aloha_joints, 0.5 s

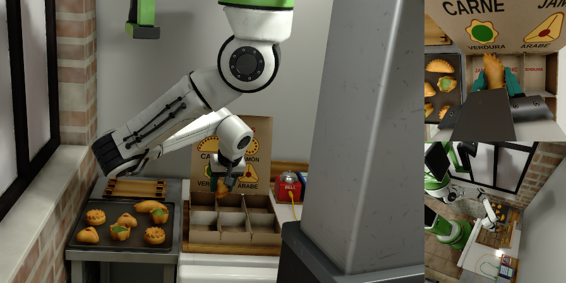R joints -61 51 110 126 -23 -85 -60, 693 -107 110, 46 -6 -89, -13 -99 0, 42. Torso joints 601. Base. Camera -514 373 696, 89 -32 -33, -32 -95 7
[-1.061, 0.888, 1.915, 2.196, -0.410, -1.492, -1.051, 0.45, 0.601, 0.000, 0.000, 0.000]

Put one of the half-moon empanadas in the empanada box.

[-1.013, 0.874, 1.974, 2.153, -0.389, -1.397, -0.983, 0.43, 0.601, 0.000, 0.000, 0.000]
